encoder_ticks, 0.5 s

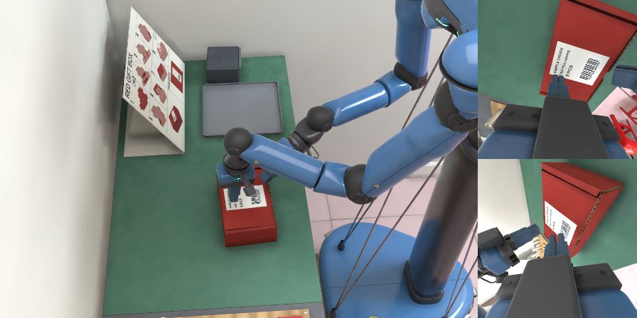R joints -28 -18 113 1 -42 88, 452 -14 123, 70 39 -60, -52 -31 -80, 5. L joints -21 21 85 -2 -101 -60, 545 44 125, 9 0 -100, -98 -17 -9, 0. Torso joints 759. Base. Camera 549 1071 1529, -1 -64 -77, -100 5 -3
1727,1849,3330,2057,1568,3044,5,1808,2282,3018,2026,898,1368,0,759,0,0,2048

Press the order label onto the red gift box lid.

1854,1880,3477,2008,1165,3016,88,1926,2160,3252,2021,831,1339,84,759,0,0,2048
